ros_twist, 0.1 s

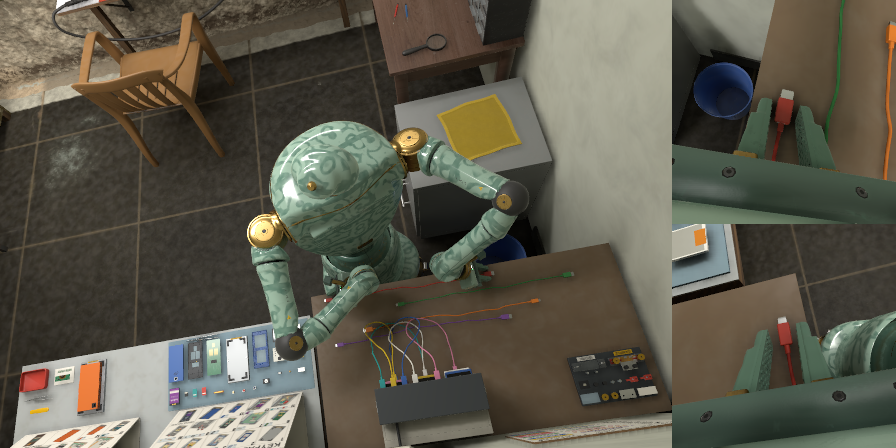R 250 -193 17, -25 -59 -77, -93 38 1, 25. L 441 279 16, 24 60 -76, 93 -36 1, 25. Base. Camera 727 -106 1577, -41 3 -91, 48 86 -18

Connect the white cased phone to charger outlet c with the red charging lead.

right_twist: {linear: {x: -0.008, y: 0.001, z: -0.008}, angular: {x: 0.00, y: 0.00, z: 0.00}}
right_gripper: {position: 0.025}
left_twist: {linear: {x: 0.000, y: 0.000, z: 0.000}, angular: {x: 0.00, y: 0.00, z: 0.00}}
left_gripper: {position: 0.025}
cmd_vel: {linear: {x: 0.000, y: 0.000}, angular: {z: 0.00}}
